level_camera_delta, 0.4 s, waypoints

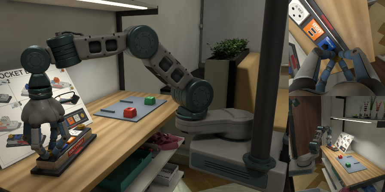R -283 327 631, 0 100 0, -7 0 -100, 20, tips 0 -19 156, 20 0 156, 0 20 156, -20 0 156. Base. Camera 392, -1 26 96, 100 2 0

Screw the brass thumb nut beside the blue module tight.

R500499500500610500485t500513494i479500488m500479489r522500488 B500500500
